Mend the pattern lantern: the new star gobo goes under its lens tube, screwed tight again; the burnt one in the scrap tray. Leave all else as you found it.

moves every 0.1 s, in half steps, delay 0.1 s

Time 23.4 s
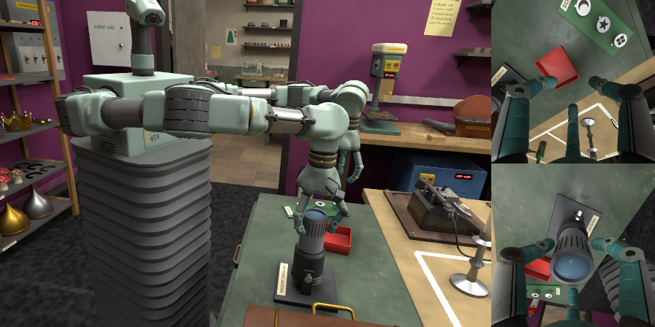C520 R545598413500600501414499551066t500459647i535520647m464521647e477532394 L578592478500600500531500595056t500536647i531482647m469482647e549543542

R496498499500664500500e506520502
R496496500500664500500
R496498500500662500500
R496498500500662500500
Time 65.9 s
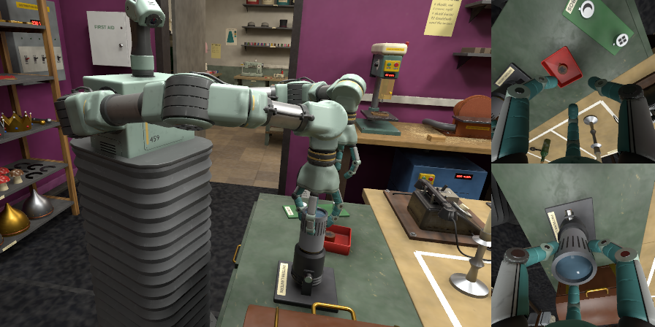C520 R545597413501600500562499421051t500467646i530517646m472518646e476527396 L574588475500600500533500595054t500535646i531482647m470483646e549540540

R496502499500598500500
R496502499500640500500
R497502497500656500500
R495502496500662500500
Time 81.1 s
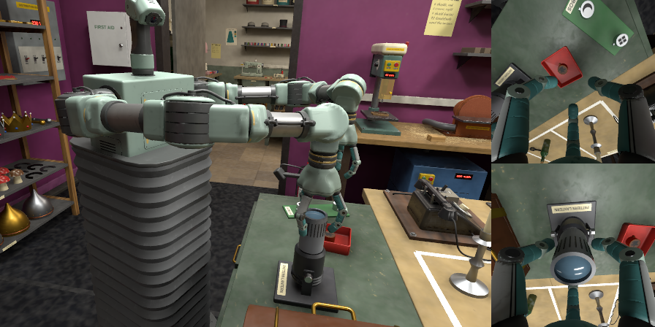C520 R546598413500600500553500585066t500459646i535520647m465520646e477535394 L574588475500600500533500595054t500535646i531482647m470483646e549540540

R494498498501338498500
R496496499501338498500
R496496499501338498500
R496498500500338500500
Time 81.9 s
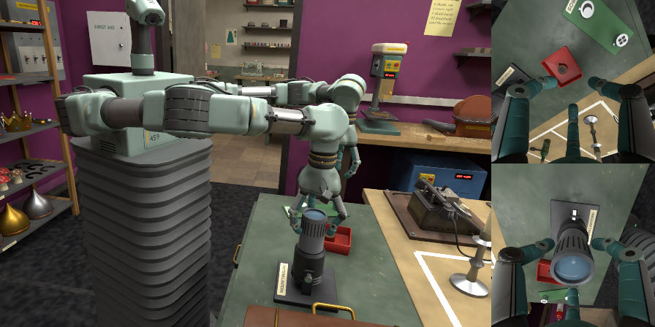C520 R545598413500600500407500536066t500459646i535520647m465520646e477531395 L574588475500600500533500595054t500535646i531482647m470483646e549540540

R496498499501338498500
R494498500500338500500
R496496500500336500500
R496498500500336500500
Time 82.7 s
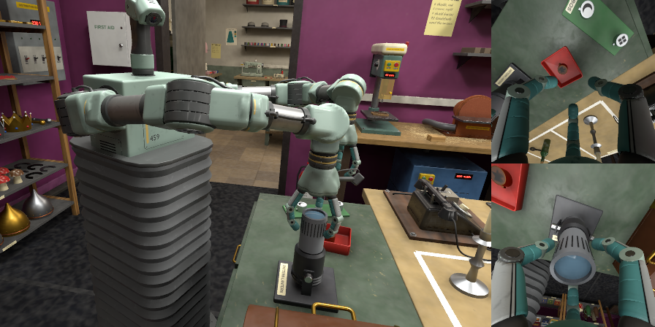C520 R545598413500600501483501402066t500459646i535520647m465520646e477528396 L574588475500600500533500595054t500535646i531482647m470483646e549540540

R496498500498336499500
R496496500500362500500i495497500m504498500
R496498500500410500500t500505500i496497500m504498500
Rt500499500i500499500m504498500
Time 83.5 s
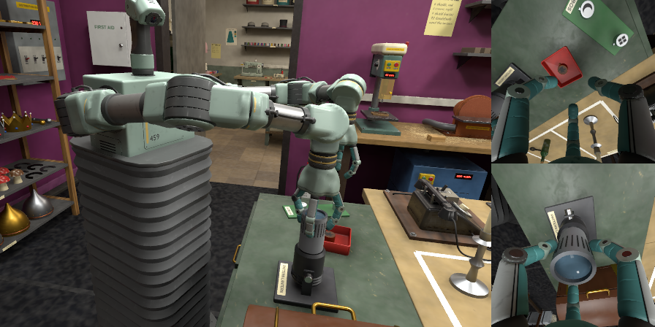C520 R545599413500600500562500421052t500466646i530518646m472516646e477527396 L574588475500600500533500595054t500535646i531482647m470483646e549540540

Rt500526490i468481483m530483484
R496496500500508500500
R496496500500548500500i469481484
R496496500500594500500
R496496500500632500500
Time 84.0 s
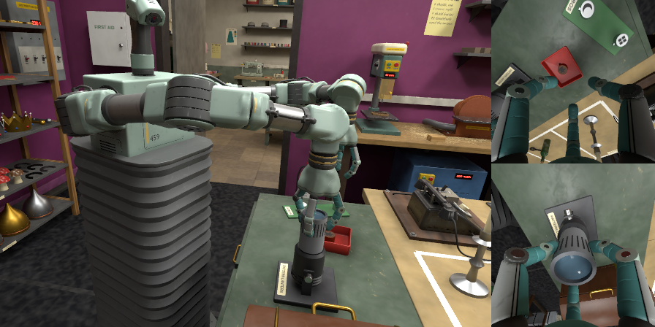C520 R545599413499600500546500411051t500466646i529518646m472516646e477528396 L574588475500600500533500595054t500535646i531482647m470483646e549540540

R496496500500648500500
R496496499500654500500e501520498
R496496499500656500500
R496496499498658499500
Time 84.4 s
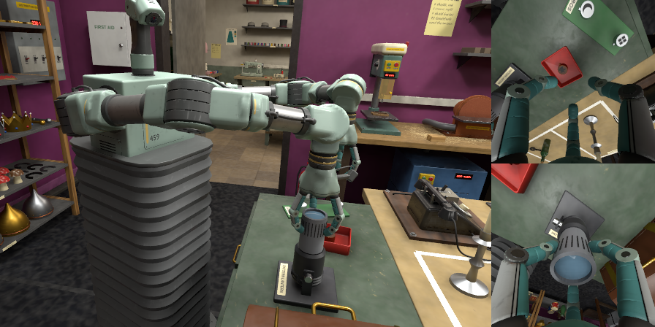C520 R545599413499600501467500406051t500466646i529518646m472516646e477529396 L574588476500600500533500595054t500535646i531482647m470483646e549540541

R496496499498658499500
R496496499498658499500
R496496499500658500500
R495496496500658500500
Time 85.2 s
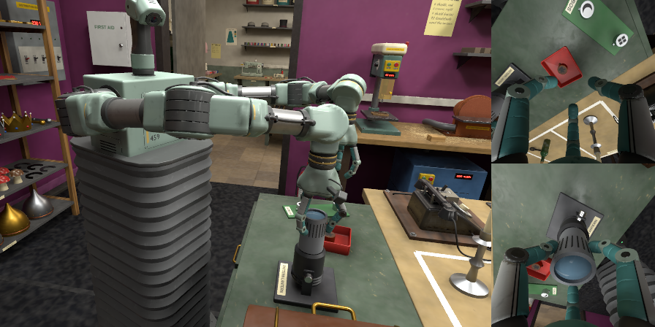C520 R546599413500600501411500545051t500466646i529518646m472516646e477532394 L574588476500600500532500595054t500535646i531482647m470483646e549540540

R494496498500658500500
R494496498500658500500
R493496497500658500500
R493496497500658500500
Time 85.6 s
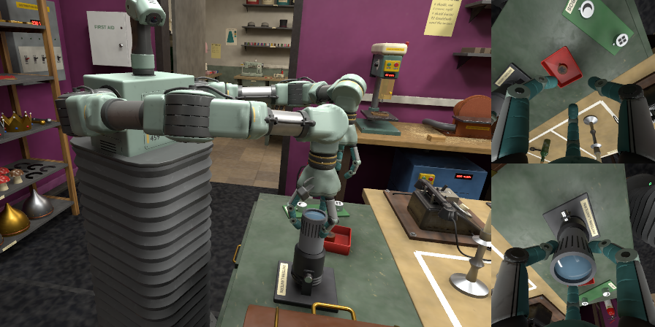C520 R546599413501600500475500597051t500466646i529518646m472516646e477533394 L574588475500600500533500595054t500535646i531482647m470483646e549540540

R493496497500654500500
R493496497500636500500
R493496497500612500500
R492496499500582500500
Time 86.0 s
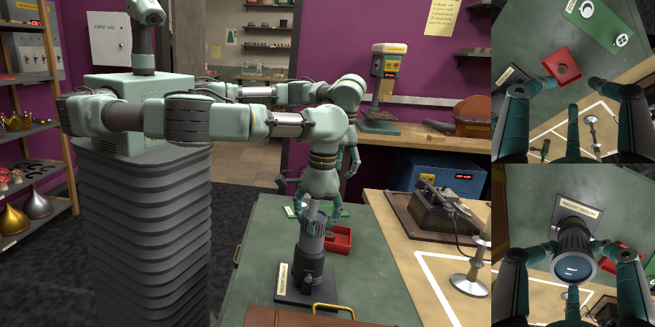C520 R546599413501600500549500587051t500467646i530518646m473517646e477535393 L574588475500600500533500595054t500535646i531482647m470483646e549540540

R492496499500560500500
R492496499500546500500
R492496499500538500500
R492496499500526500500
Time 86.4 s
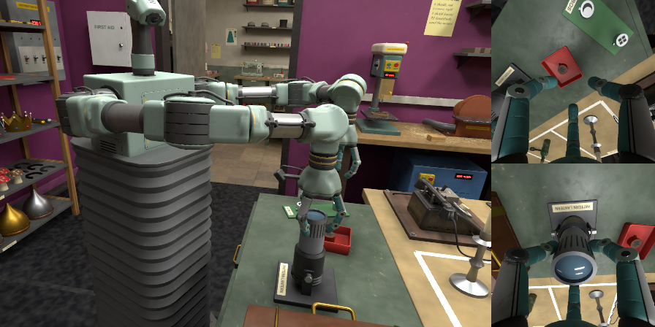C520 R546599412500600499572500569051t500467646i532516646m475520646e477536393 L574588475500600500533500595054t500535646i531482647m470483646e549540541

R491496501i466484484m526479485
Ri465486484m524477485
hold
Ri464488484m523475485
hold
Rt500512496i481493494m513488494
Rt500501500i500499500m501500500
Rt500499500i501500500m499501500
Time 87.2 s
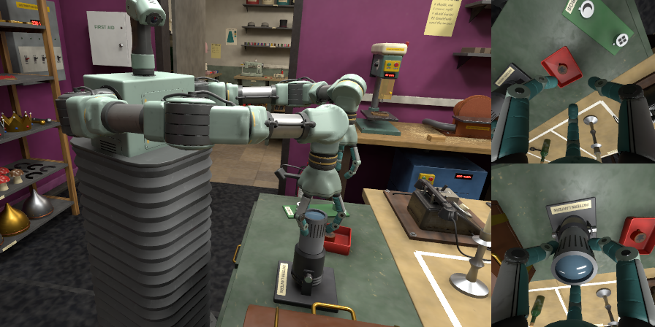C520 R546599412500600499575500566052t500467646i533515647m475521646e477536393 L574588475500600500533500595054t500535646i531482647m470483646e549540541

Rt500497500i502501500m498501500
R493494502500500500500t500496500i503501500m498500500
R496492500t500492500i506504500m492501500
R496480500t500484500i512509500m482505499
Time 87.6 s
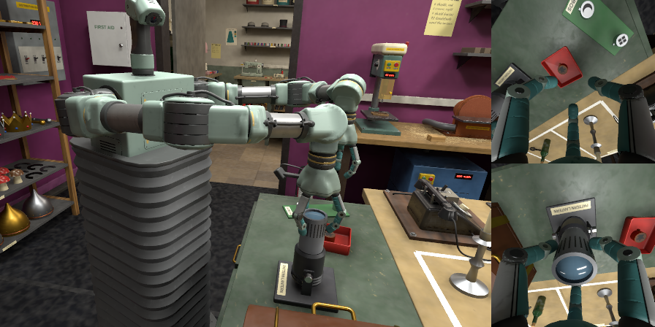C520 R545599413500600499576500565060t500463646i535516647m471524647e477535393 L574588475500600500533500595054t500535646i531482647m470483646e549540541

R496462500i510509500m481505499
R490444498t500490500m488503500
R481428493m496500500
R461422483t500493501i505504500m496501501
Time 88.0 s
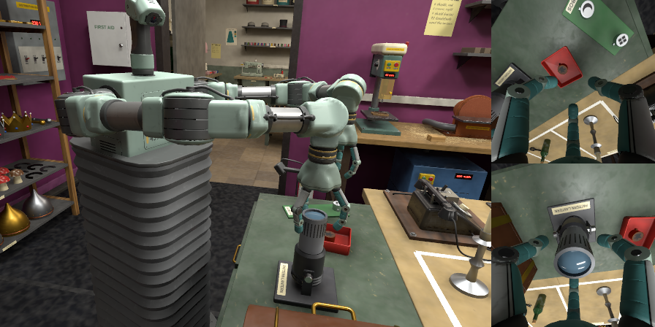C520 R545593413500600499576500565089t500448646i545525647m454528646e476531393 L574588475500600500533500595054t500535646i531482647m470483646e549540540

R432424472t500494500
R404430461
R382438451502502501500m498501500
R378444449
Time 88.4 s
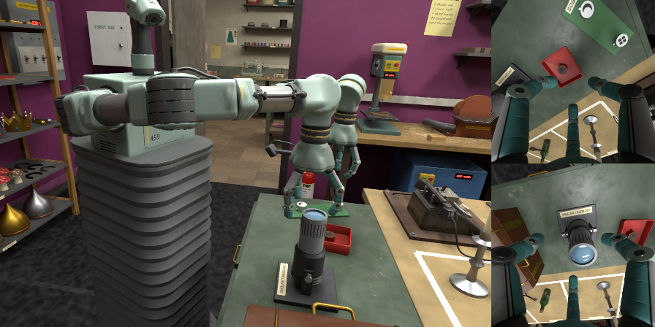C520 R535582408501600499576500565099t500442647i550528647m451529647e466523383 L574588476500600500533500595054t500535646i531482647m470483646e549540540

R386452452
R407460462
R436474476
R464484486
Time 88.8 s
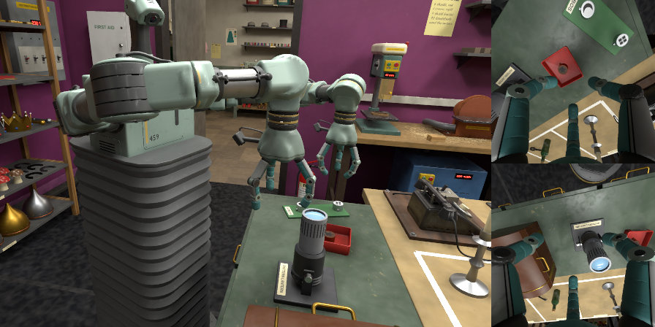C520 R518574401501600500577499564100t500442646i550528647m450529647e452519372 L574588475500600500533500595054t500535646i531482647m470483646e549540540

hold
hold
hold
R496498500
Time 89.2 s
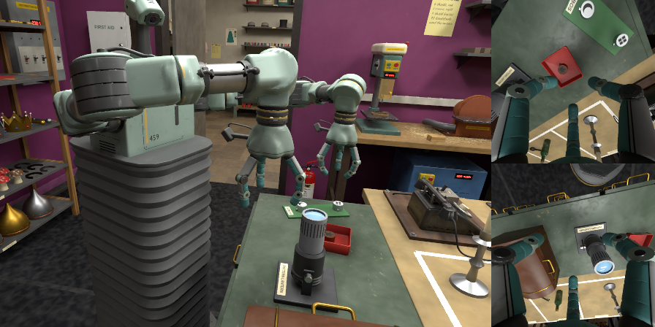C520 R516573400500600500577500564100t500442646i550528647m450529647e451519372 L574588475500600500533500595054t500535646i531482647m470483646e549540540

hold
hold
hold
hold
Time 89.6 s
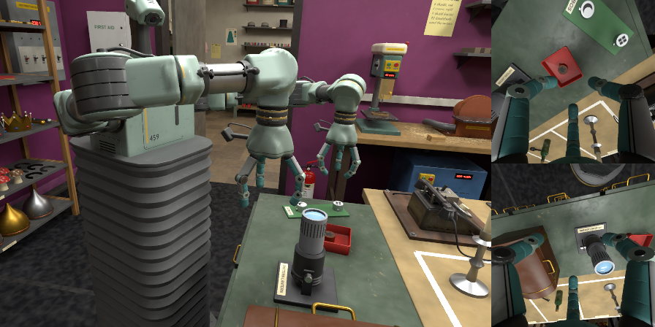C520 R515573399500600500577500564100t500442646i550528647m450529647e450519371 L574588475500600500533500595054t500535646i531482647m470483646e549540540

hold
hold
hold
hold
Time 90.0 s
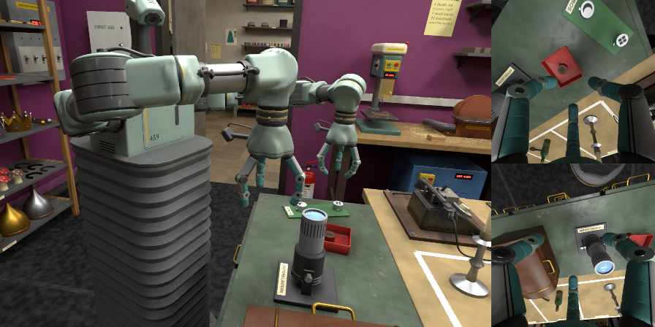C520 R516573399500600500577500564100t500442646i550528647m450529647e451519371 L574588475500600500533500595054t500535646i531482647m470483646e549540540

hold
hold
hold
hold
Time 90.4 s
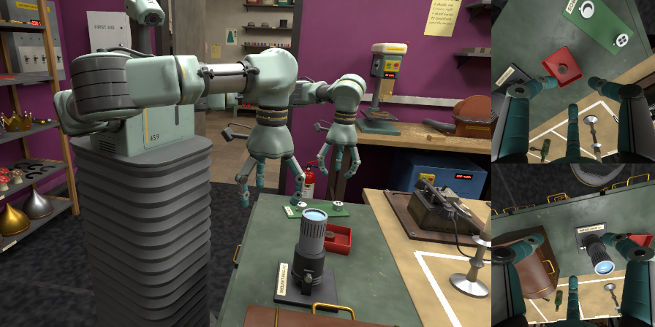C520 R516573399500600500577500564100t500442646i550528647m450529647e451519371 L574588475500600500533500595054t500535646i531482647m470483646e549540540

done
